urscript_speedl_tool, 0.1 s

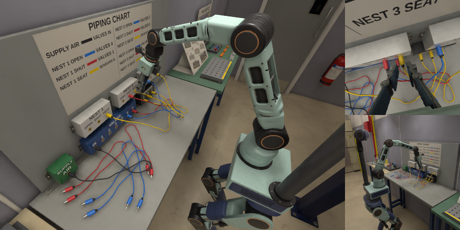R -121 501 744, -31 94 14, 42 0 91, 25. Base. Camera 696, 5 67 74, 100 -8 0

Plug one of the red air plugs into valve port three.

speedl(in_tool([-0.145, -0.040, -0.124, 0.12, 0.07, -0.38]), a=5)
rq_move(210)
set_base([0.000, 0.000, 0.00])
